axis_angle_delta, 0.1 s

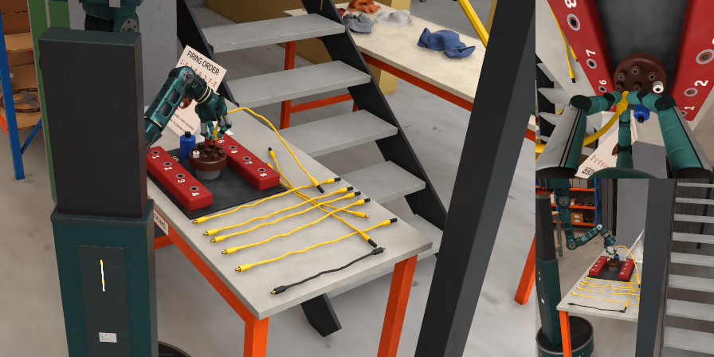R 389 -231 1029, 33 -10 -94, 6 99 -8, 10, tips 0 -14 151, 11 6 151, -12 7 151. Base. Camera -1489 -390 1952, 87 -1 -50, 2 -100 6

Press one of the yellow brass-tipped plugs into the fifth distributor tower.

position: 3.3 -0.8 -1.1; rotation: -0.69 -0.56 0.46 7.6; gripper: 1.6; thumb: -0.1 2.5 -1.6; index: -2.6 -1.5 -2.0; middle: 2.8 -2.1 -2.4
base: 0.0 0.0 0.0
